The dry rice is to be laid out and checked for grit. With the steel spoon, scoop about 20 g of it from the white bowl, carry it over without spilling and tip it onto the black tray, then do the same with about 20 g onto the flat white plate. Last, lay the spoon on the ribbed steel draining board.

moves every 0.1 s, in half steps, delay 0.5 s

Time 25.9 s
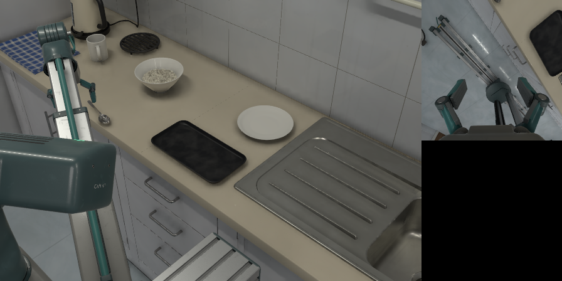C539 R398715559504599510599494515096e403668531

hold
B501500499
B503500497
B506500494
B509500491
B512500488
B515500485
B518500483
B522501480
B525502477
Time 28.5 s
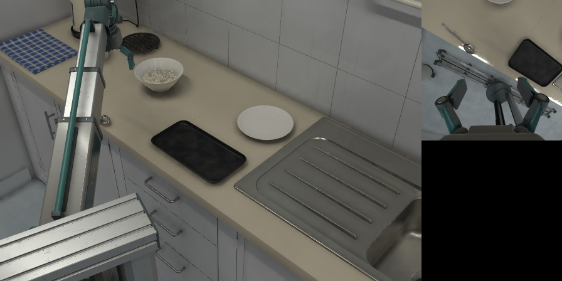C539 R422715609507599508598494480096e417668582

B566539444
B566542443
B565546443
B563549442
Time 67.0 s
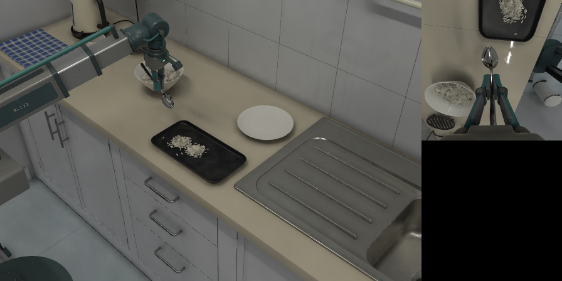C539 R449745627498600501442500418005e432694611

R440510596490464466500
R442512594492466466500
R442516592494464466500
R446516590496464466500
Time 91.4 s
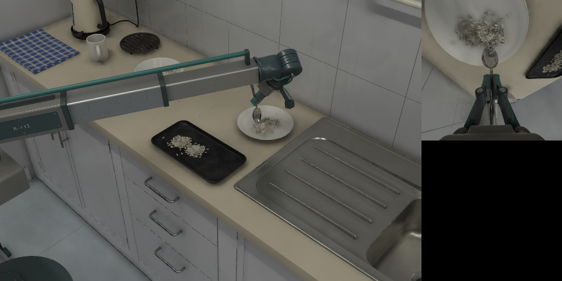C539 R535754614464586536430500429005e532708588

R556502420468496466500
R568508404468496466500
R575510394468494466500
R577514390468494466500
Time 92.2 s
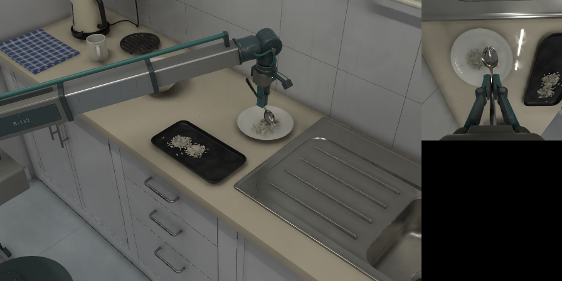C539 R541751604499600501432500427005e517697598

R581536384470494464500
R581540384470494464500
R581546384472494464500
R581548384472494464500
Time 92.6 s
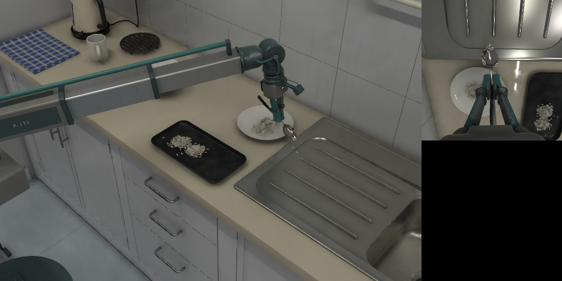C539 R553754587517597485434500425005e519701590

R581550382472496464500
R581550386474496466500
R572548400478496470500
R558544420482496476500
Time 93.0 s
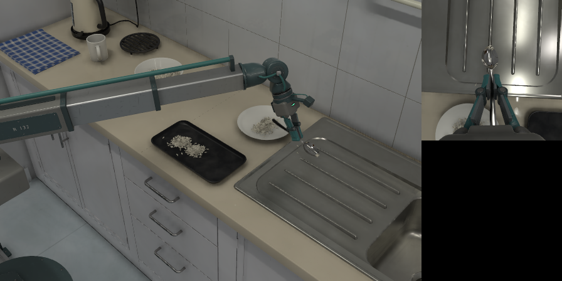C539 R566760568536588470437500423005e521709581

R538544446488496484500
R522542468492498490500
R510542484
R504536494
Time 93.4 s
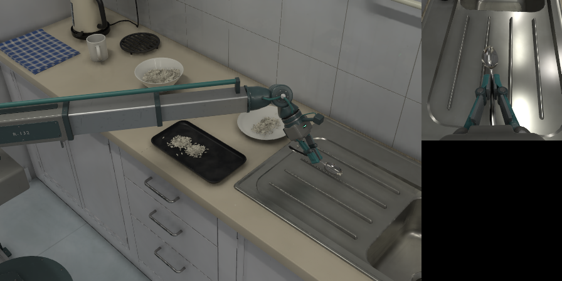C539 R579767550552575459439500421005e524723571

R502526498
hold
hold
hold
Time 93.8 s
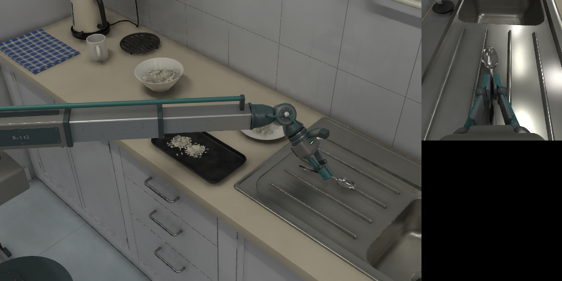C539 R585774541559567455440500420005e526734564

hold
R500500502500500500540
R500500502500500500540
R500500502500500500540
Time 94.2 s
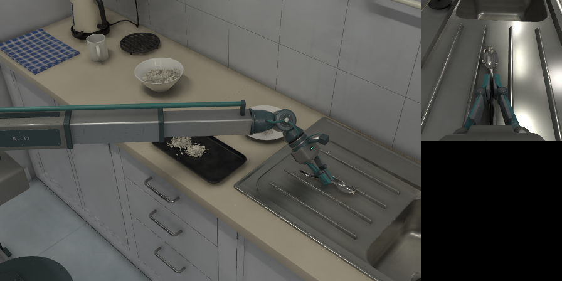C539 R585778541560566455440500420005e527739563

R500500500500500500540
R500500500500500500539
hold
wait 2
R498498500
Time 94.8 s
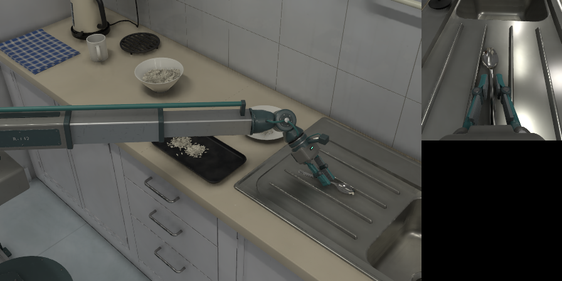C539 R585778541560566455440500420021e527739563

R498482502
R494462504
R488436510
R476418516
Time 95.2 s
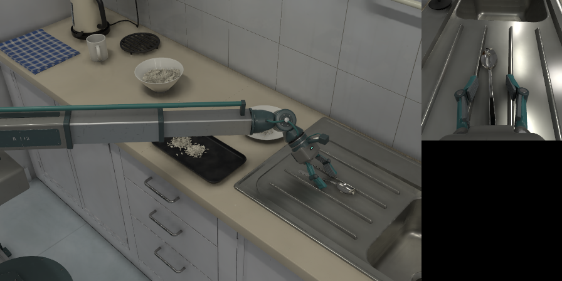C539 R585778541560566455440500420059e527739563

R462404528
R452402534
R454412534
R462432528
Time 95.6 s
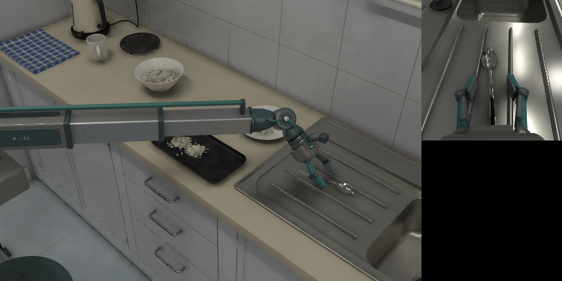C539 R585776541560566455440500420060e526737564

R478458518
hold
hold
hold
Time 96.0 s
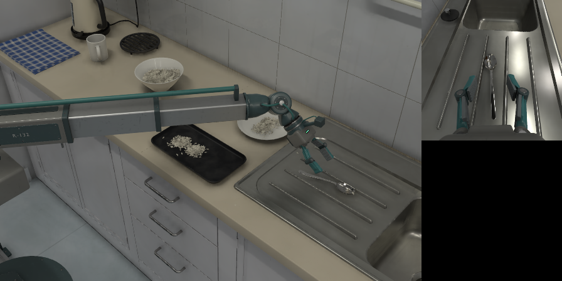C539 R580762545560566455440500420060e521724567

hold
hold
hold
hold
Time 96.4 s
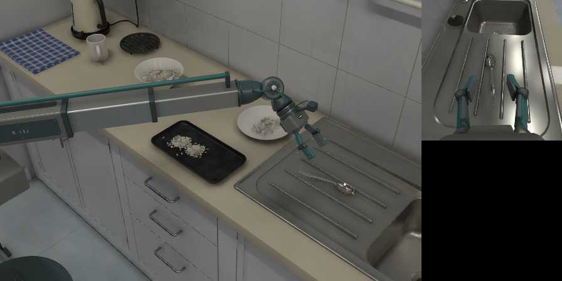C539 R575753548560566455440500420060e517717570

hold
hold
hold
hold
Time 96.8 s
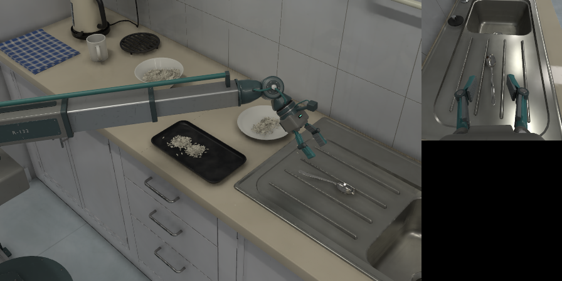C539 R575753548560566455440500420060e517716570

hold
hold
hold
hold
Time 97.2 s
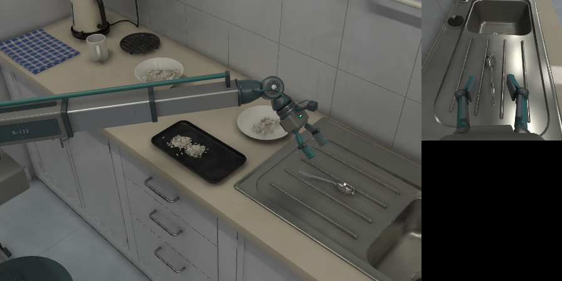C539 R575753548560566455440500420060e517716570

done
